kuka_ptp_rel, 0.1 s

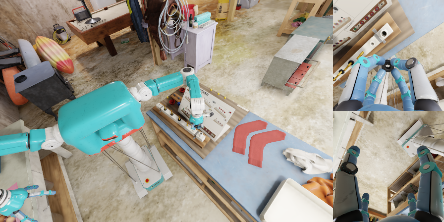R joints -5 128 24 118 131 -84 -55, 308 -374 1238, 1 1 -100, 1 100 1, 126, tips 0 -73 123, 72 0 123, 0 72 123, -72 0 123. L joints 11 87 -4 119 -89 97 50, 330 462 1070, 1 0 -100, 96 29 0, 18, tips 0 15 123, 18 0 122, 0 -17 123, -17 0 122. Torso joints 540. Base. Camera 691 140 1849, -58 23 -78, 52 84 -14

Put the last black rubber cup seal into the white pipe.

R: PTP_REL {A1 0.64, A2 -0.62, A3 -0.35, A4 0.37, A5 -0.39, A6 -0.23, A7 0.73}
L: PTP_REL {A1 0.23, A2 -0.09, A3 -0.18, A4 0.26, A5 -0.05, A6 0.05, A7 0.34}
L: GRIP(3.7)
SET_base({forward -0.2, left -0.2, turn_left 0.46})
